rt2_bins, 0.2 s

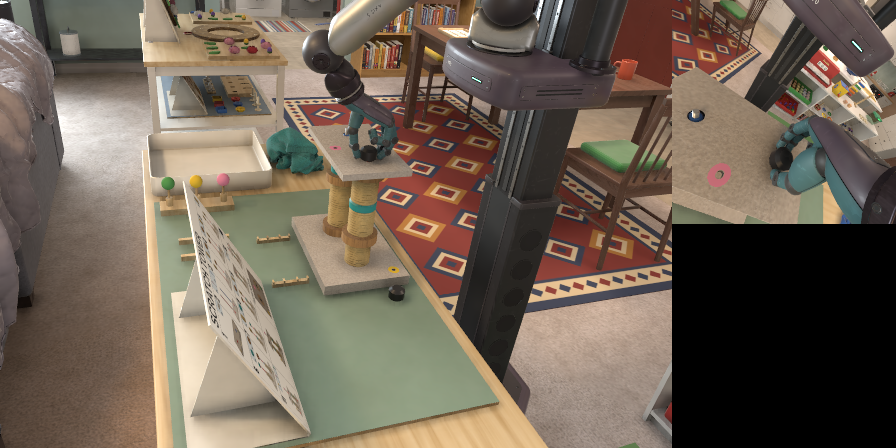R 368 72 311, 0 0 -100, -100 6 0, 31, tips 15 23 125, 24 69 126, 7 70 126, -10 40 66, -22 39 59. Base. Camera 794 1063 773, -30 -81 -51, -95 31 8

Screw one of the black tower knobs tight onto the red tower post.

0 128 128 128 128 128 128 213 129 132 127 128 128 127 128 128 127 128 128 126 128 128 128 128 128 128
